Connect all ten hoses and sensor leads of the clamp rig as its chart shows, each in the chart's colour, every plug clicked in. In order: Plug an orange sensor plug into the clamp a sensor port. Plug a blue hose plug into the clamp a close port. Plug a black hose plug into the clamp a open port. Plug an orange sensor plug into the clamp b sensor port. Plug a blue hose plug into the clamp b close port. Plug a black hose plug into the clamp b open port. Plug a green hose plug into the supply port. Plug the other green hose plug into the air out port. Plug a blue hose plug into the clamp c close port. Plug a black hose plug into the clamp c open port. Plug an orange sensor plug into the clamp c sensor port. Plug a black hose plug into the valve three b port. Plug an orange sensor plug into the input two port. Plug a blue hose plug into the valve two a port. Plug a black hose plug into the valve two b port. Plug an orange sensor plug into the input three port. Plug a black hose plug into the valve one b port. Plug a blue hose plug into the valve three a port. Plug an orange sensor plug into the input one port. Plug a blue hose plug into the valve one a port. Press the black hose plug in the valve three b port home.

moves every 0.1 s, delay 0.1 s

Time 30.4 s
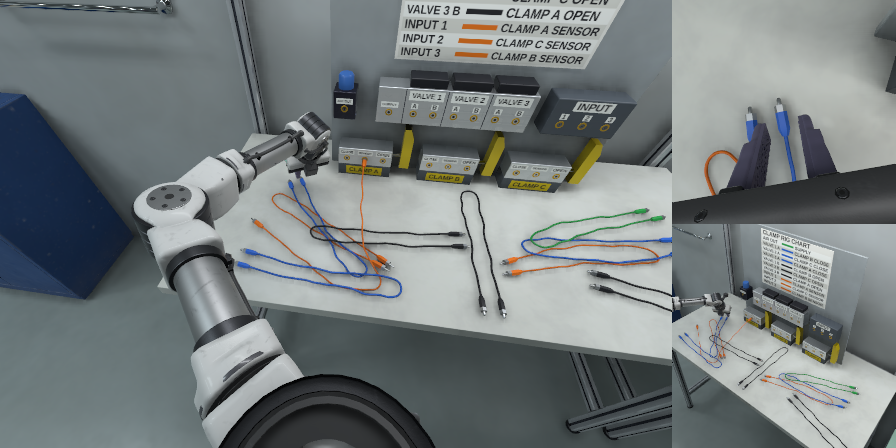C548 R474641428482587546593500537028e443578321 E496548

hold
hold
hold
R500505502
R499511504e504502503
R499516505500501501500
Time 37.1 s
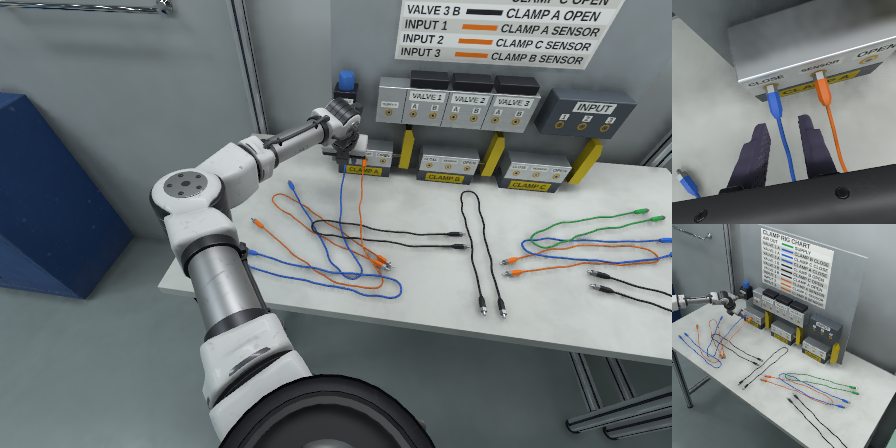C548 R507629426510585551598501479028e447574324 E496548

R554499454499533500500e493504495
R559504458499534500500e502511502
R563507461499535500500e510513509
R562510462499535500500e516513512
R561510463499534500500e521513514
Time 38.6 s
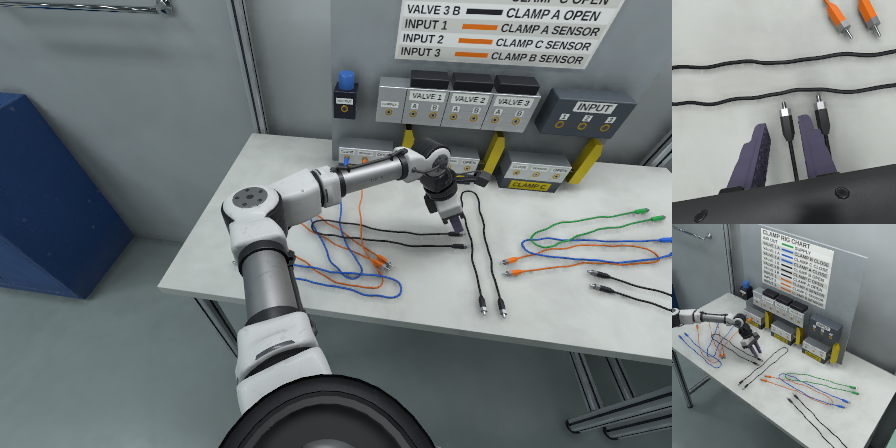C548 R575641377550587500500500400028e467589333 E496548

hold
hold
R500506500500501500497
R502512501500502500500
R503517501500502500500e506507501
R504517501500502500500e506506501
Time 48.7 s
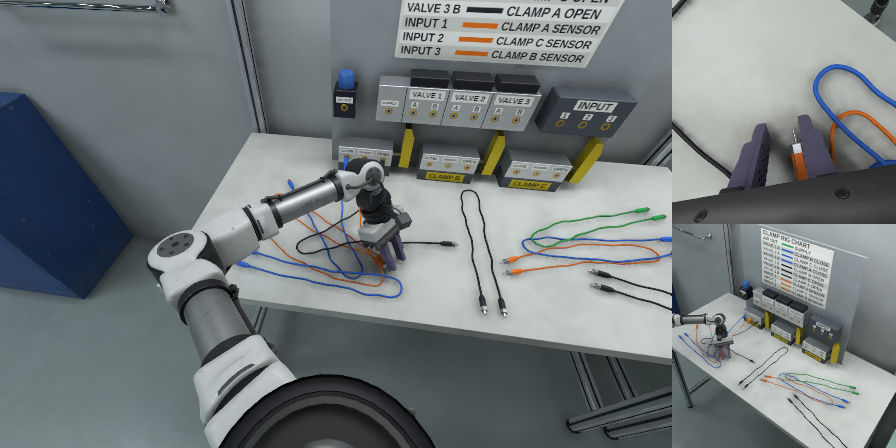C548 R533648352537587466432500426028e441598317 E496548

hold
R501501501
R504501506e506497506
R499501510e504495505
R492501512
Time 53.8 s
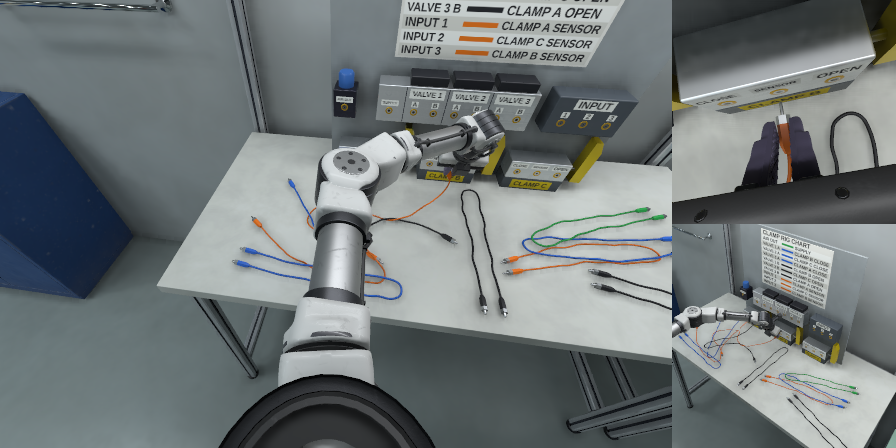C548 R579634421507586550599500486012e502576338 E496548

R502500505
R502500506
R501500506
R501500507
R501499509
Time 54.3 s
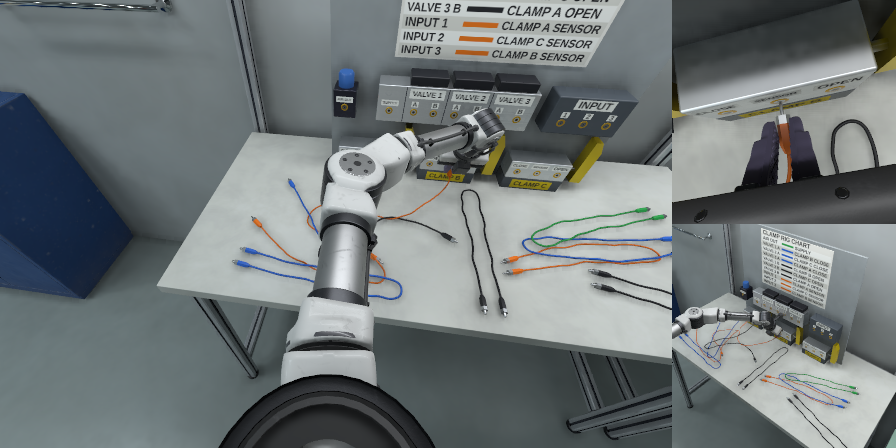C548 R580634424507586551599500486012e505577338 E496548

R502499512
R502500513502500499500
R502500512503500499500
R501500511
hold
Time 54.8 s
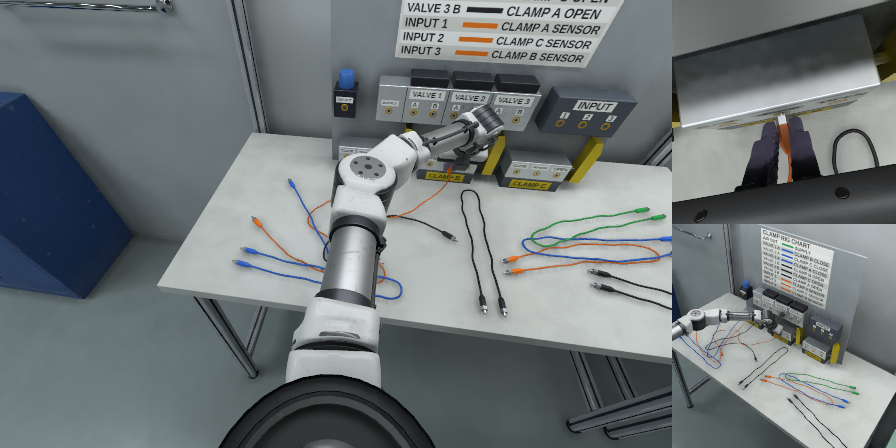C548 R581634427507586550599500486012e509578338 E496548

hold
hold
hold
hold
hold
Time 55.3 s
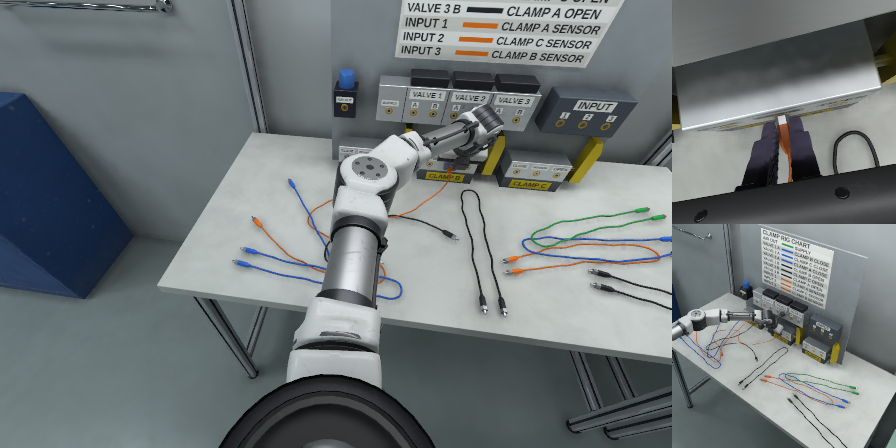C548 R581634427507586550599500486012e509578338 E496548

hold
hold
hold
hold
R500500503
R499500499
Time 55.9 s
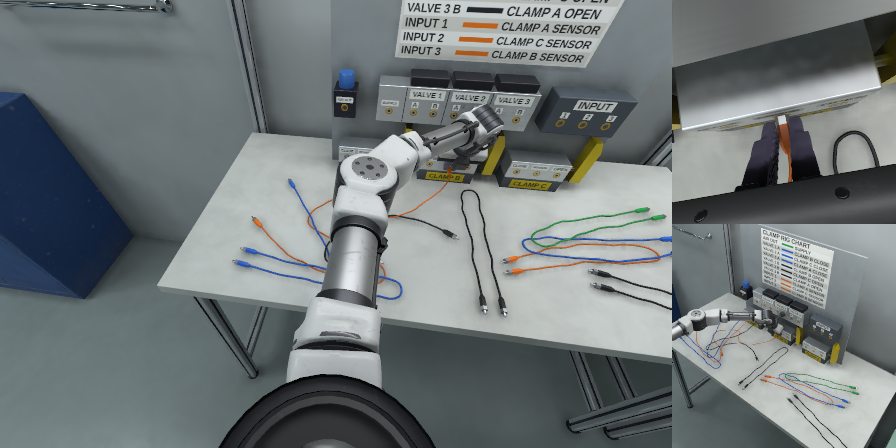C548 R581634427507586550599500486012e509578338 E496548

R499501498
hold
hold
R500501498500500500516
hold
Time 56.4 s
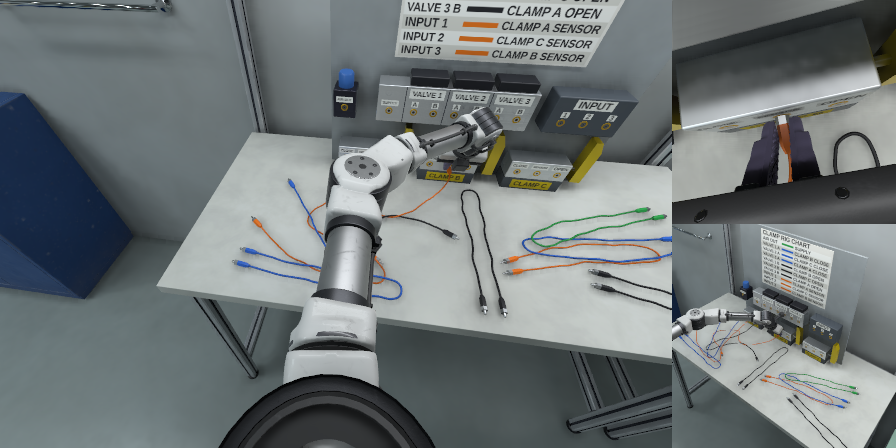C548 R580634427508584553599500486012e506578338 E496548

hold
R499499499499499501500
R499498499
R499494492
R497488482e482487501
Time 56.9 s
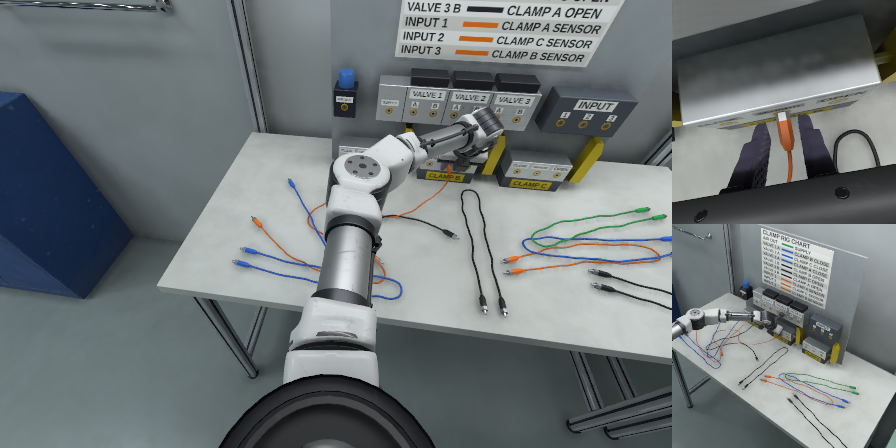C548 R580634426507585552599500486028e506578338 E496548

R490480469500498499500e468479501
R481476460500495500500
R465481458499489500500
R451487460499483500500e452481494
R439496466499480500500e451487492
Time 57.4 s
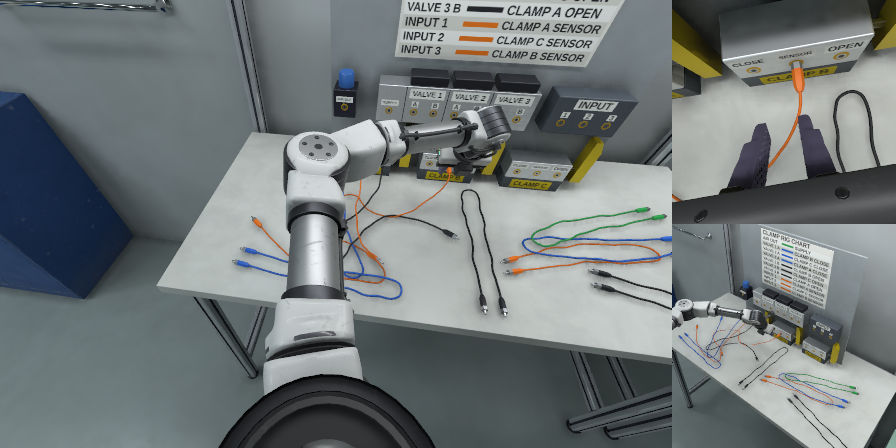C548 R567624407500585553600500500028e486568337 E496548

R435500470499479500500e451490489
R433504474498479500500e453493487
R433505475498479500500e455494485
R433506475499479500500e457495483
R433507476499478500500e458497481
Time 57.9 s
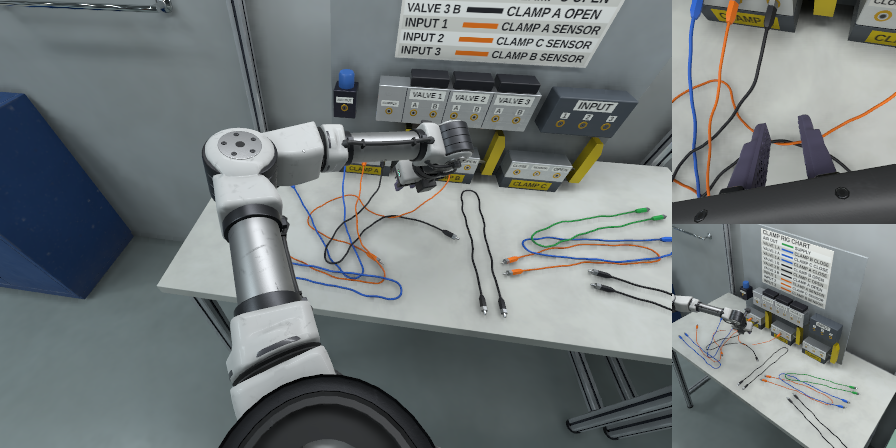C548 R538626395484585550595500531028e467564332 E496548

R433507476499478500500e459498479
R433506476499479500500e458499476
R433506475499479500500e460498474
R433506475499479500500e460499471
R433506475499478500500e462499469
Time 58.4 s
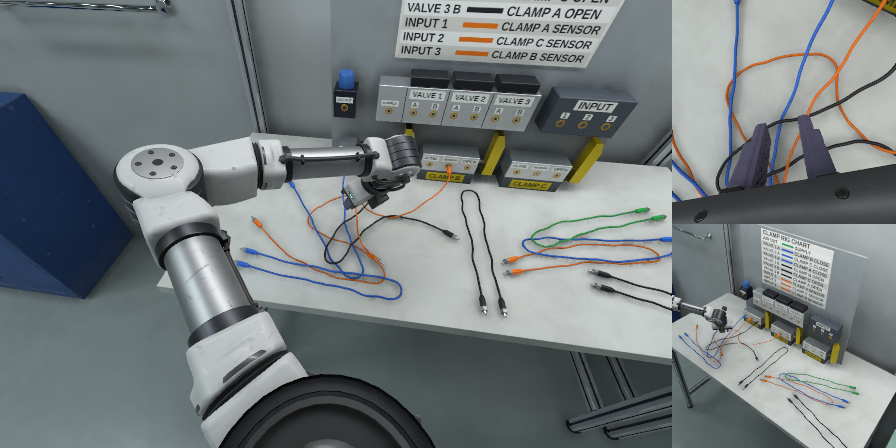C548 R505629383468586541578499562028e445563321 E496548

R433506475499479500500e464500467
R434507475499479500500e467499466
R435507474499479500500e468501464
R437509475499479500500e470504464
R439511476499480499500e474503464
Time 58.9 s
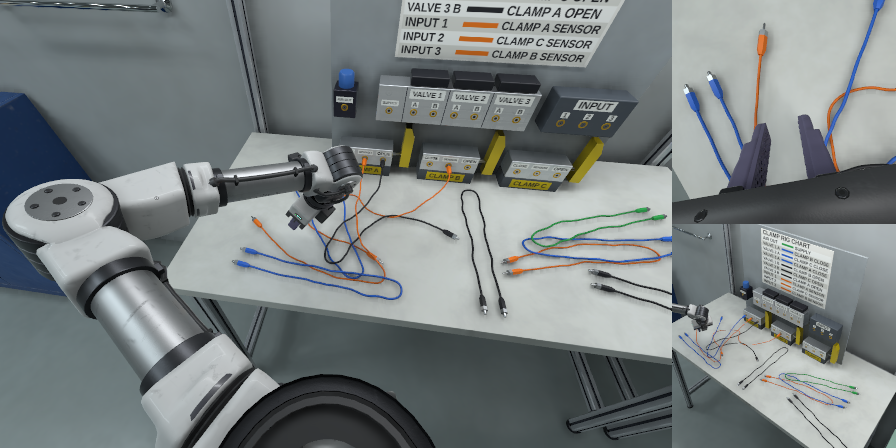C548 R472632370456586526551500586028e428563304 E496548

R447514479500484500500
R456516483500488500500
R470516488500493500500
R480514492
R491508496
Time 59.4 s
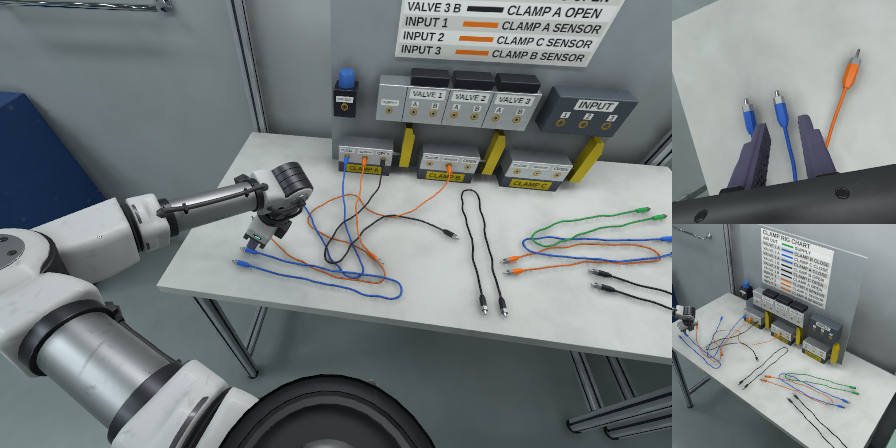C548 R450639362453587516531500595028e417566289 E496548

R496503499
hold
hold
hold
R497504502500499500500
R494510504e502502504
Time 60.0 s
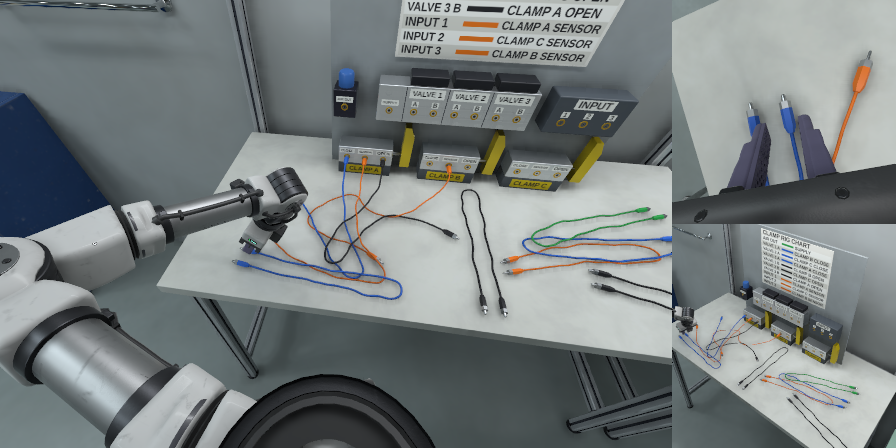C548 R448640361452587516531500595028e416567287 E496548

R492516505500499500500
R492517504500499500500
R494516502
R497511501
R499506501
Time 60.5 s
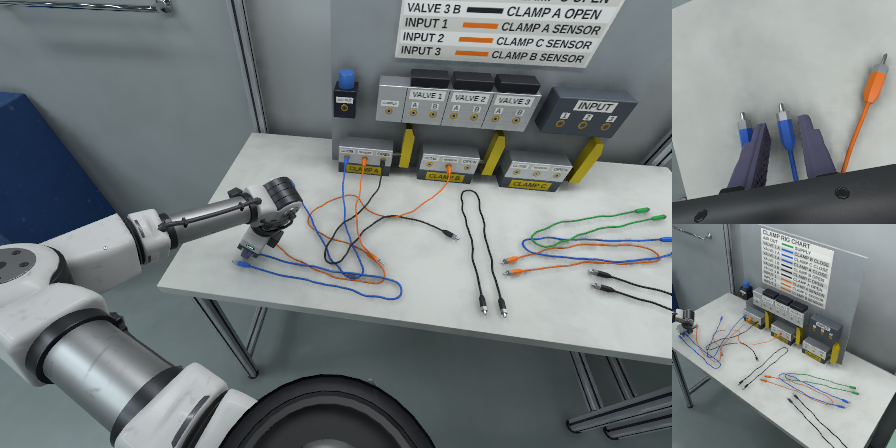C548 R444648363452587514529500596028e416571288 E496548

R500502500
hold
R500500499500500500472
hold
R500500500
hold
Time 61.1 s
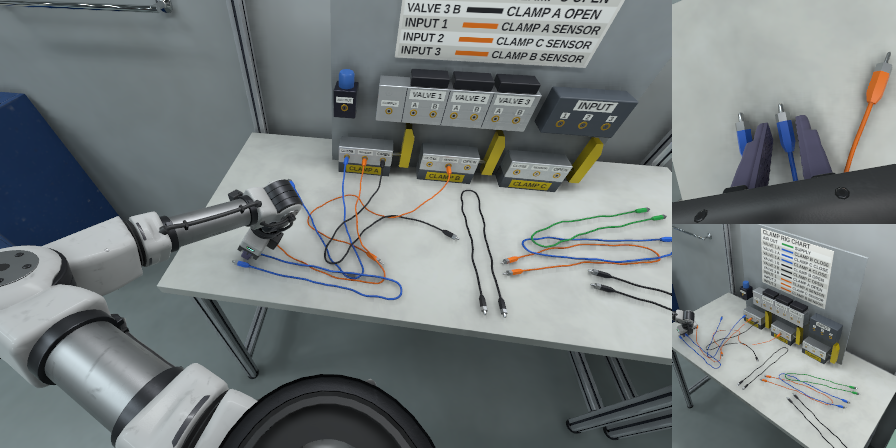C548 R444649363452587515529500596013e416572288 E496548

hold
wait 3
R500491500
R500483500500501500500
R501477501500511500500e496482488
R504476502500522500500e494479481
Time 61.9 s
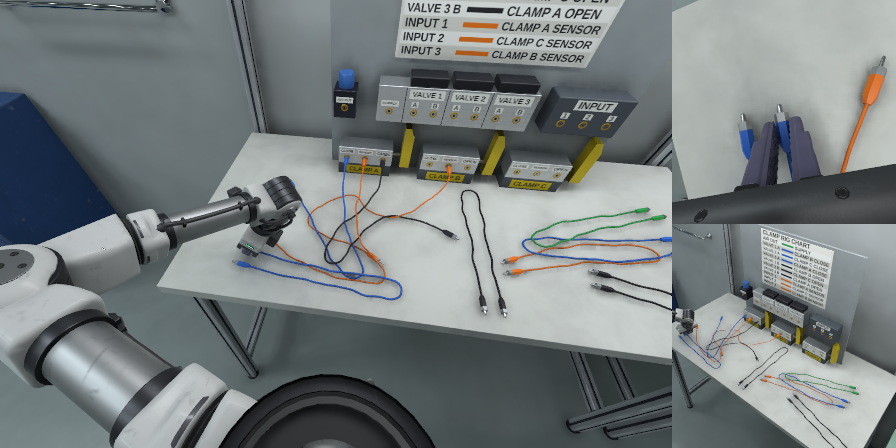C548 R444646363452587515529500596012e416570288 E496548

R509476501500532500500e493478475
R514477501500536500500e491481470
R518480499501539500500e492484468
R521483498501539500500e492488467
R523486496500538500500e494492471
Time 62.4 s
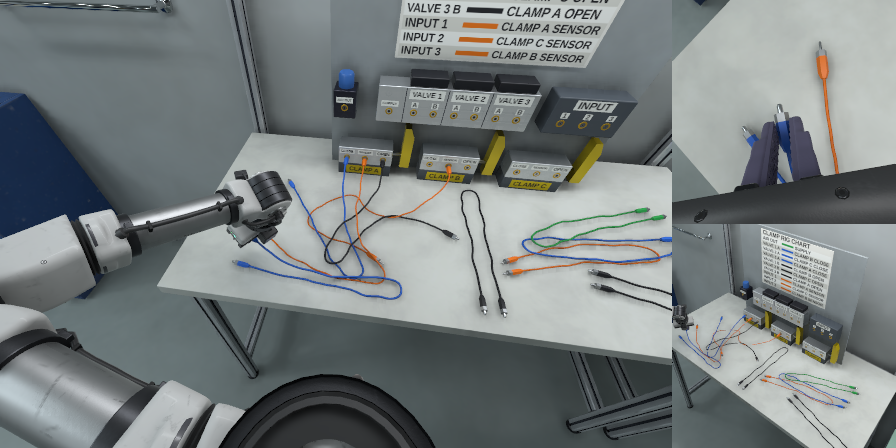C548 R449635363466587537573500568012e412561276 E496548

R524489496500535500500e495494475
R521492496500530500500e496495479
R518494496500525500500e497498484
R516496496500518499500e499498490
R513496496500512499500
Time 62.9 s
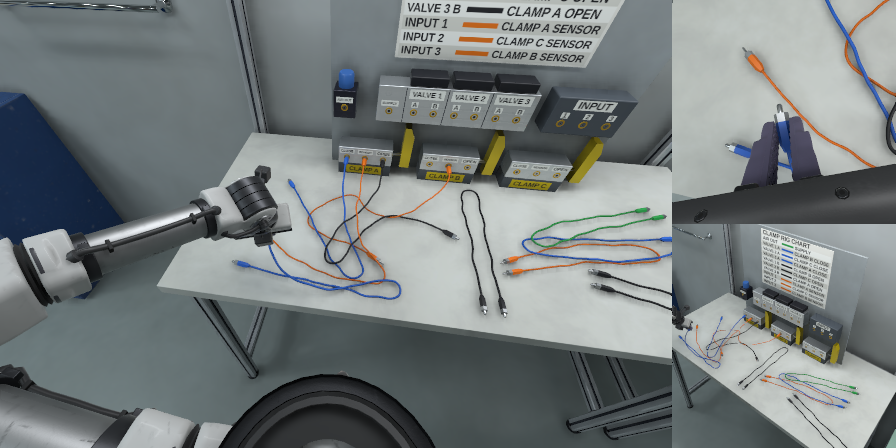C548 R460629361490586549598501518012e410557264 E496548

R508497498500506500500
hold
hold
hold
B501499499
B504494497
